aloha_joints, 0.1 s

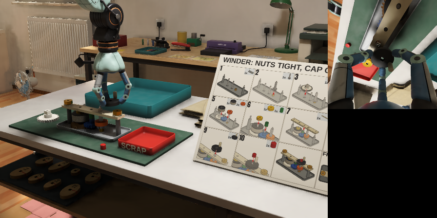R joints 6 35 94 2 44 -7, 514 -59 115, -1 1 -100, 100 -1 -1, 50, tips 0 -33 146, 29 17 146, -29 16 146. Torso joints 276. Base. Camera -369 -826 460, 80 52 -31, 54 -84 -1
[0.113, 0.608, 1.644, 0.029, 0.765, -0.125, 0.35, 0.000, -0.033, 0.146, 0.029, 0.017, 0.146, -0.029, 0.016, 0.146, 0.276, 0.000, 0.000, 0.000]

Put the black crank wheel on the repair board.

[0.161, 0.723, 1.465, 0.035, 0.827, -0.174, 0.25, 0.000, -0.021, 0.143, 0.014, 0.008, 0.141, -0.013, 0.007, 0.141, 0.276, 0.000, 0.000, 0.000]
